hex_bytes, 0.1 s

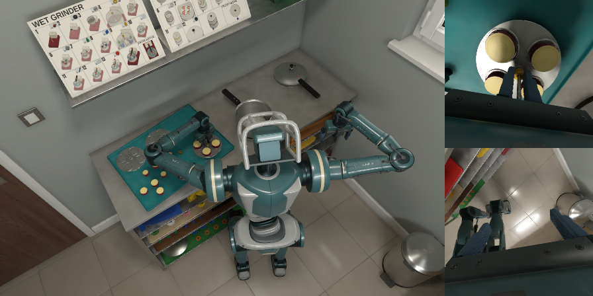R 447 1304 921, 0 100 0, 100 0 7, 110. L -191 1456 1033, 1 100 0, 70 0 71, 17. Base. Camera 1498, -6 82 56, 100 7 0

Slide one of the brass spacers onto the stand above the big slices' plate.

8008008008008008000008008017F7800800800B4D800800800
